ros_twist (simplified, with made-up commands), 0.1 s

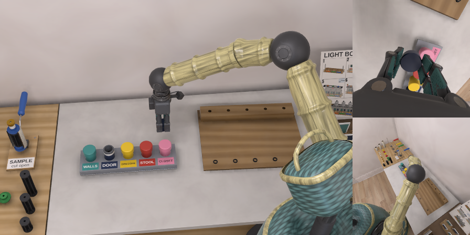R 807 -34 152, 0 0 -100, -85 53 0, 48. Base. Camera -207 633 1551, 54 -39 -75, -59 -81 0

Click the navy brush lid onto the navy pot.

twist: {linear: {x: 0.067, y: 0.236, z: 0.002}, angular: {x: 0.00, y: 0.00, z: 0.00}}
gripper: {position: 0.040}
cmd_vel: {linear: {x: 0.000, y: 0.000}, angular: {z: 0.00}}
